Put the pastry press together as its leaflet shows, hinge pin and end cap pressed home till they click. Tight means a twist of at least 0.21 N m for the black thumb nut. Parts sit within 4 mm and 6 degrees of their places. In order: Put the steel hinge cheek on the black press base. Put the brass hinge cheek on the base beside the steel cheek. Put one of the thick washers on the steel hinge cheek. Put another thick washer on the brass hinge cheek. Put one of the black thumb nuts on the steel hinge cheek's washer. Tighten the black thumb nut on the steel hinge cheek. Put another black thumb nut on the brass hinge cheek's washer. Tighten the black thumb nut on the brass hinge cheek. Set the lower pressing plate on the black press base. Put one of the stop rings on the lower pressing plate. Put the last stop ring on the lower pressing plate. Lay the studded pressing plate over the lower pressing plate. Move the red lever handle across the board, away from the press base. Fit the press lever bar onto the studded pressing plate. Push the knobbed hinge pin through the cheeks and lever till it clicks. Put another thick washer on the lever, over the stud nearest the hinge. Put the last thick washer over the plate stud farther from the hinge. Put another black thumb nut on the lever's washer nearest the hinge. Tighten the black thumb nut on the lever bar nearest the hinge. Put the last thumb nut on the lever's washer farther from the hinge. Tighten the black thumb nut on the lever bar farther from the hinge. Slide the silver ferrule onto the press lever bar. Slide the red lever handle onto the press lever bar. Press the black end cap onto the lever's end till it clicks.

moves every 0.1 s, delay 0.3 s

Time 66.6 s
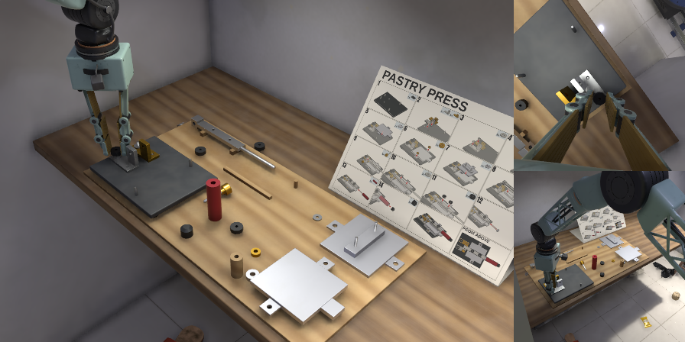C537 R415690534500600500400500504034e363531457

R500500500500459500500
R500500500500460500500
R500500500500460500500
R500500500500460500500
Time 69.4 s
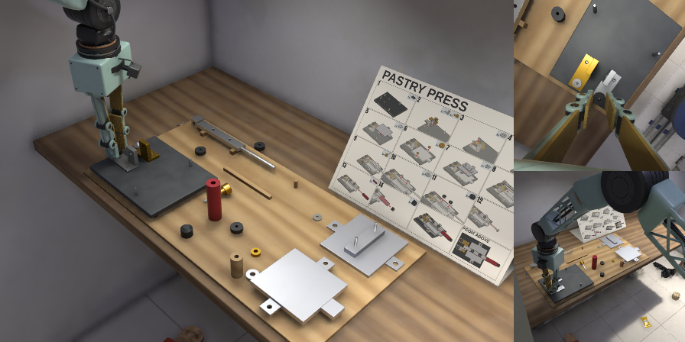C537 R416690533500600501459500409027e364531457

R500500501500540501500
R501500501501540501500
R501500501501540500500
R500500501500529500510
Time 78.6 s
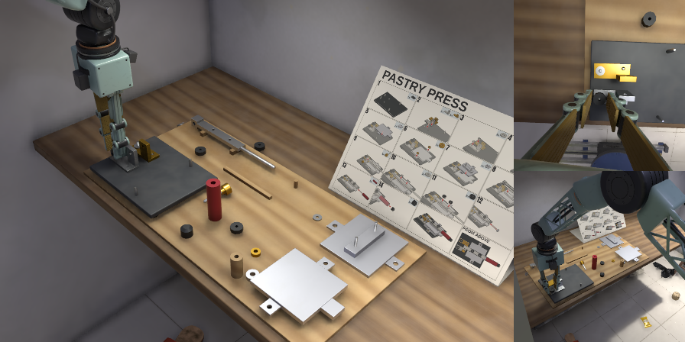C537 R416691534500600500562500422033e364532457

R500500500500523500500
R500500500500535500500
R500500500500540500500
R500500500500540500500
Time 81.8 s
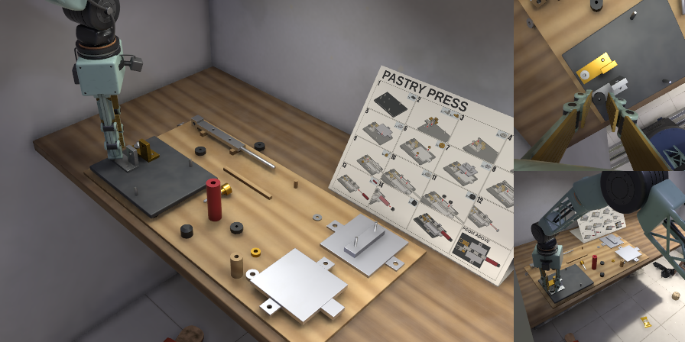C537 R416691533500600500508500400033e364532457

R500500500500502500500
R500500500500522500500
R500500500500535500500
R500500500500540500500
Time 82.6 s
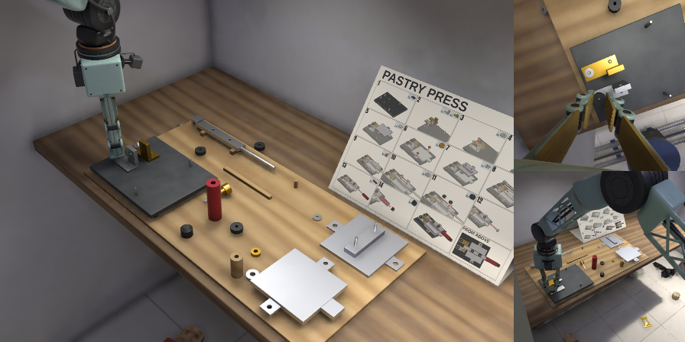C537 R416691533500600500519500402026e364532457

R500500501500540500500
R500500501500540500500
R500500501501540500500
R500500501501540500500
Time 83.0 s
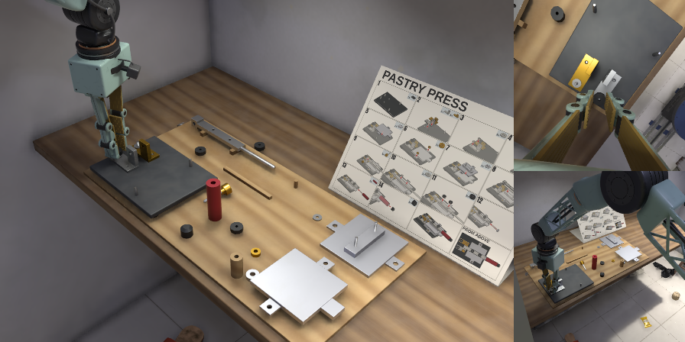C537 R416691533500600500458500409026e364532458

R500500501500540501500
R501500501500540500500
R501500501501540500500
R500500501501529500510
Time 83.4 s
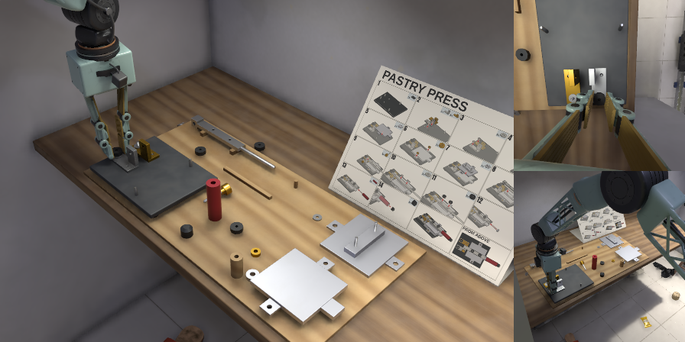C537 R416691533500600500414500450026e364532458

R500500501500509500508
R500500501500488500500
R500500500500471500500
R501500499500462500500
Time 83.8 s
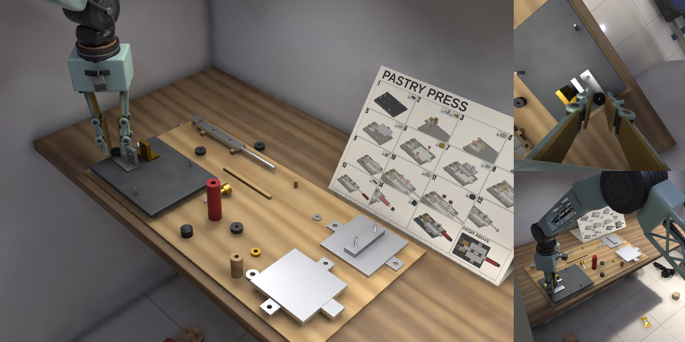C537 R416691533500600500400500502026e364532458

R500500500500459500500
R500500500500459500500
R500500500500460500500
R500500500501460500500
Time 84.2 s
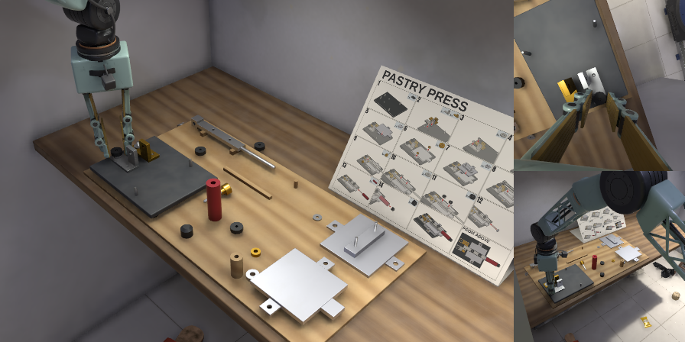C537 R416691534500600500405500467034e364532458

R500500500501460500500
R500500500500460500500
R500500500500460500500
R500500500500460500500
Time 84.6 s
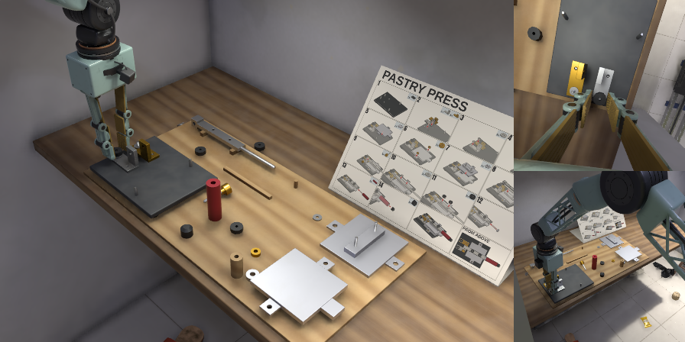C537 R416691534500600500442500418034e364532457

R500499500500460500500
R500500500500460500500
R500500500500460499500
R500500500500464499466
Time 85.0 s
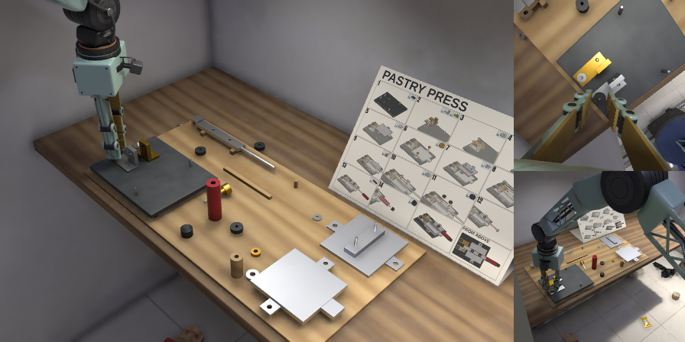C537 R416691534500600501493501400034e364532457

R500500500500481500500
R500500500500502500500
R500500500500521500500
R500500500500534500500
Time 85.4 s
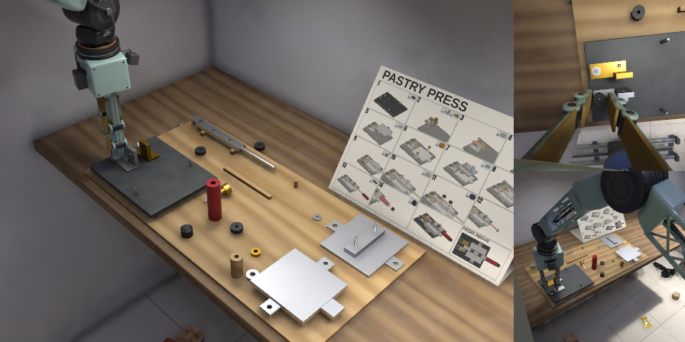C537 R416691534500600501551501414034e364532457

R500500500500540501500
R500500500500541500500
R500500500500541500500
R500500500500540500500
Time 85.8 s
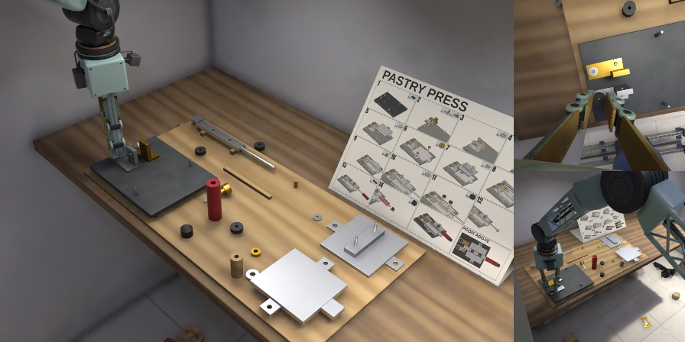C537 R416691533500600501535500406026e364532457

R500500501500540501500
R500500501500540501500
R500500501500540500500
R500500501500540500500
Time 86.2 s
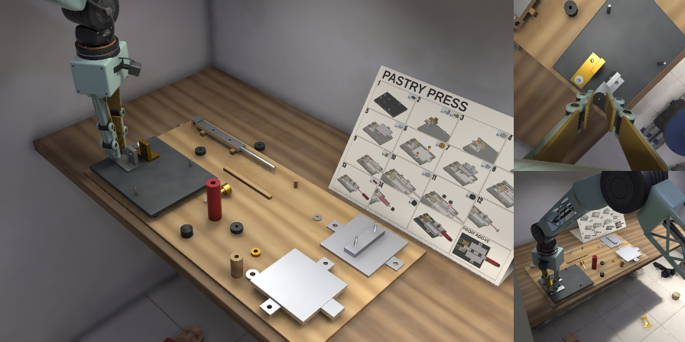C537 R416691533501600500480500402026e364532458

R500500501501540500500
R500500501501540500500
R501500501501540501500
R501500501500540501500
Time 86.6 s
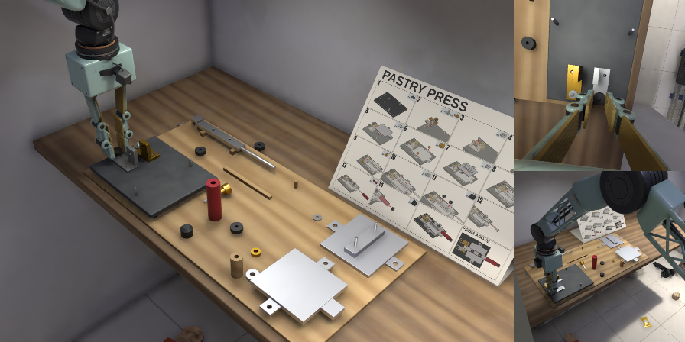C537 R416691533501600500422500437026e364532458

R501500501500529500510
R500500501500509500507
R500500501501488500500
R500500501501470500500
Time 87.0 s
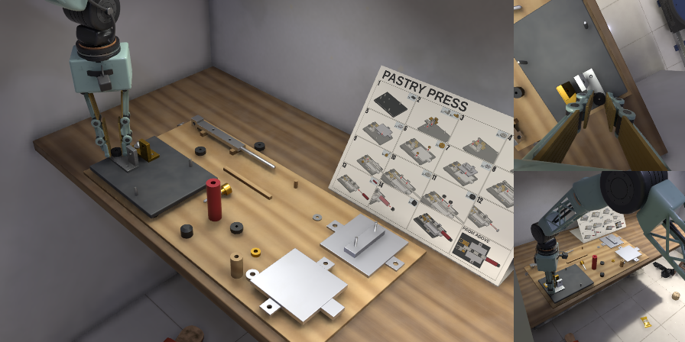C537 R416691533500600500400500493026e364532458

R500500500500461500500
R500501500500459500500
R500501500500460500500
R501500500500460500500
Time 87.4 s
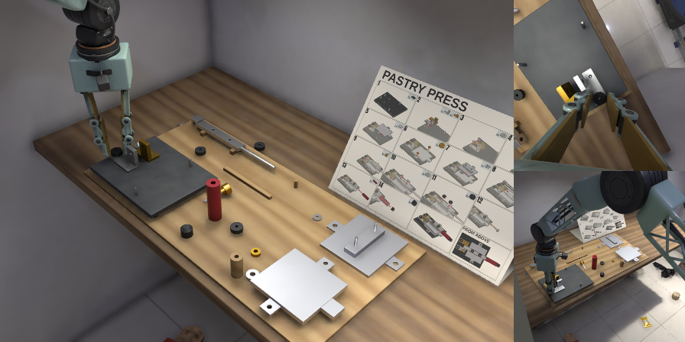C537 R416691534500600500402500482034e364532458

R500500500500460500500
R500500500500460500500
R500500500500460500500
R500500500500460500500
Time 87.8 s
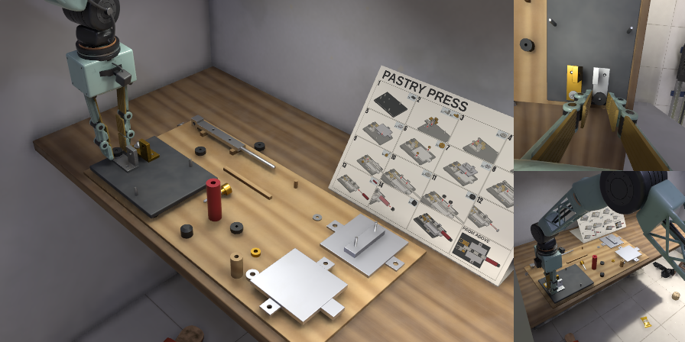C537 R416691534500600500425500434033e364532458

R500500500500460500500
R500500500500460500500
R500500500500460500500
R500500500500460500500
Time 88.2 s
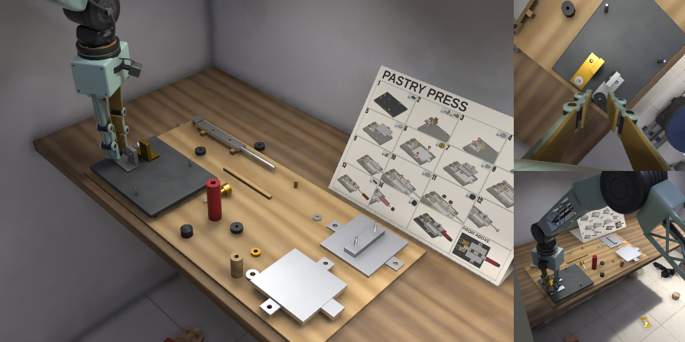C537 R416691534500600500485500401033e364532458

R500500500500463500500
R500500500500477500500
hold
hold
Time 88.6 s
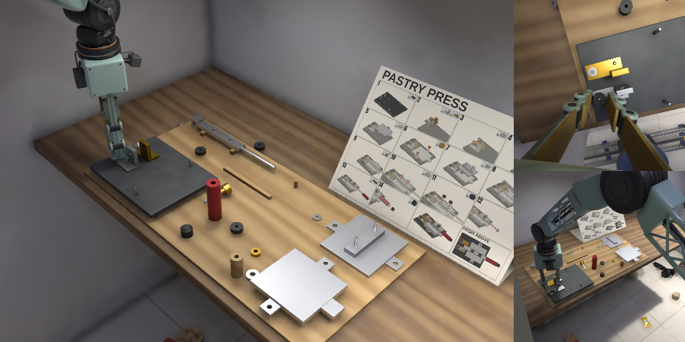C537 R416691534500600500545500411033e364532458

hold
R500500500500504500467
R500500500500510500500
R500500500500522500500
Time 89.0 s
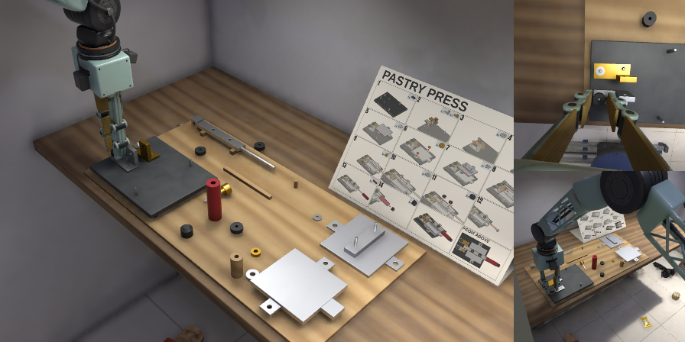C537 R416691534500600500562500422033e364532458

R500500500500534500500
R500500500500540500500
R500500500500541500500
R500500500500540500500
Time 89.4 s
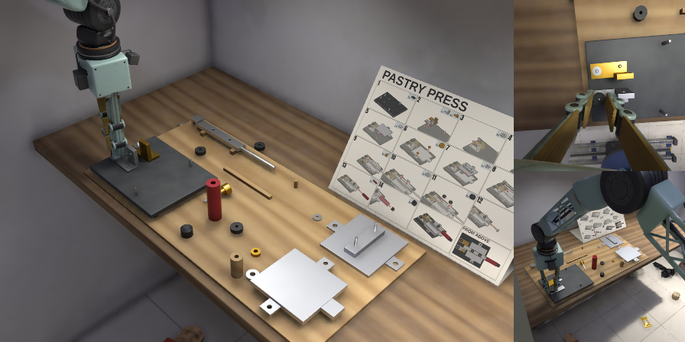C537 R416691534500600500553500415028e364532458

R500500500500540500500
R500500501500540500500
R500500501500540500500
R500500501500540500500
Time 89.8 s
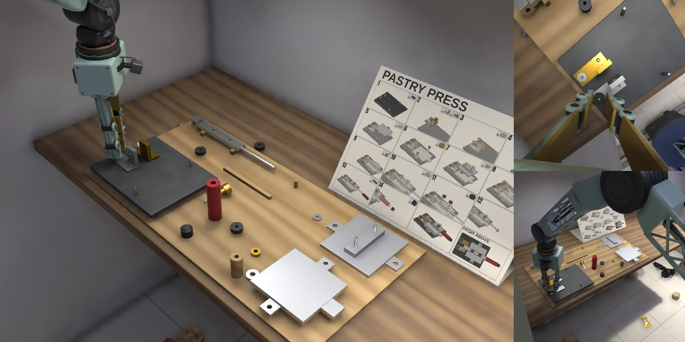C537 R416691533500600500488500401027e364532458

R500500501500540500500
R500500501500540500500
R500500501501540500500
R500500501501540500500
